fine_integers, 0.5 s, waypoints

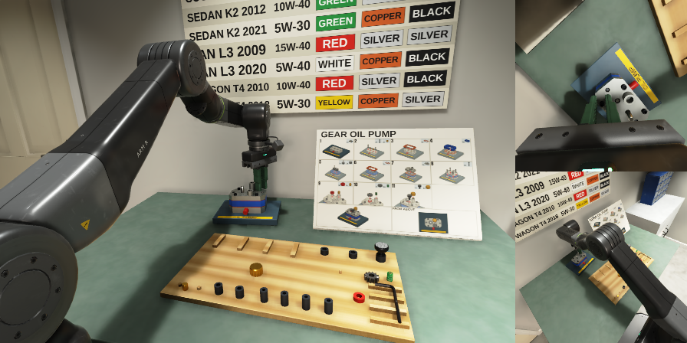R 787 -84 95, 0 0 -100, -86 52 0, 15. Base. Camera -94 -308 410, 93 25 -28, 24 -97 -5
78729,-8362,9479,-15428,27364,-8,1464,0,0,0

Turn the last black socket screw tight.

79319,-8405,9481,-25647,18174,22,1465,3,7,5
